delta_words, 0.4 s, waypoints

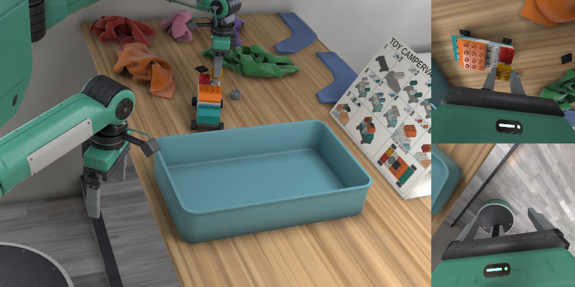R -128 799 948, 0 100 0, -28 0 -96, 110. L 95 897 1655, 0 100 -1, -1 1 100, 30. Base. Camera 1025, 6 57 82, 99 -10 0

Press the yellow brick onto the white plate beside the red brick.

R right 0 L left 3 down 20 away 2 tipright 1 close 30 B500500500
